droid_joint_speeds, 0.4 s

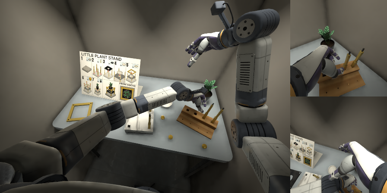R joints 57 12 -16 100 41 -101 46, 620 -81 1211, 0 53 -85, 100 0 0, 96, tips 15 -12 123, 21 106 124, 4 106 125, -13 107 122, -28 104 102. L joints 55 -2 -67 62 57 -41 42, 582 -230 934, -25 -57 -78, -91 40 0, 19, tips 14 -23 124, 15 -71 125, 6 -43 74, -10 -41 66, -21 -39 59. Torso joints 770. Base. Camera 127 15 1479, 65 13 -75, 19 -98 0

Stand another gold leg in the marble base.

[0.00, 0.00, 0.00, 0.00, 0.00, 0.00, 0.00, 0.00, 0.000, 0.000, 0.000, 0.000, 0.000, 0.000, 0.000, 0.000, 0.000, 0.000, 0.000, 0.000, 0.000, 0.000, 0.000, 0.03, -0.04, -0.16, -0.11, 0.11, 0.16, -0.01, 0.80, 0.000, 0.000, 0.000, 0.000, 0.000, 0.000, 0.000, 0.000, 0.000, 0.000, 0.000, 0.000, 0.000, 0.000, 0.000, 0.001, 0.000, 0.000, 0.000]
